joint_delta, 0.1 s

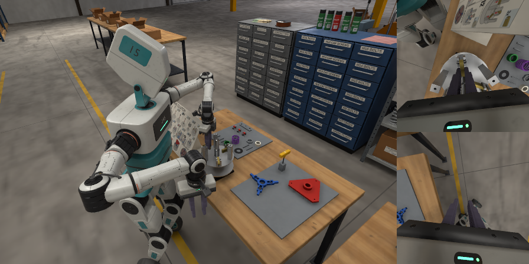R joints 129 66 -122 114 -75 88 -77, 400 -328 1028, 0 0 -100, -86 -50 0, 30. L joints 101 53 -101 134 -87 84 -112, 321 187 953, 0 1 -100, 21 98 1, 11. Torso joints 385. Base. Camera 579 -878 1789, -24 80 -56, 97 25 -5

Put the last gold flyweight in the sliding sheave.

R501500500500501501500500 L492498476500476480502489 T499 B500500500
